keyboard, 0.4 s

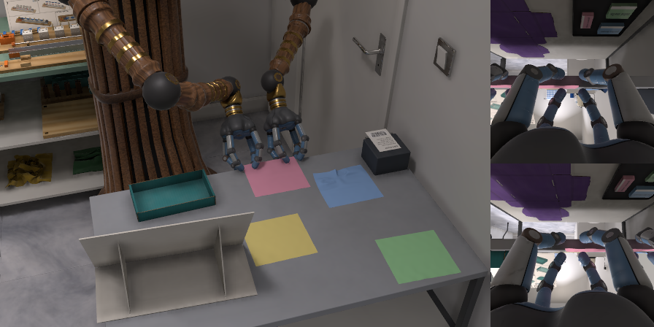R -5 1297 1605, 21 63 -75, 80 -55 -23, 44, tips 0 -31 179, 33 0 179, 0 32 179, -33 0 179. L 148 1297 1648, 21 63 -75, 55 55 62, 44, tips 0 32 179, 33 0 179, 0 -32 179, -32 0 179. Base. Camera 1296, 0 62 78, 100 1 0

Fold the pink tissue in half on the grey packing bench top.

R> d2 r2 w2 k6 l2 x22 thumb 0 13 0 index -13 0 1 middle 0 3 0 ring 12 0 0 L> a3 r1 k7 l2 x26 thumb 0 -13 0 index -12 0 0 middle 0 -2 -1 ring -1 0 0
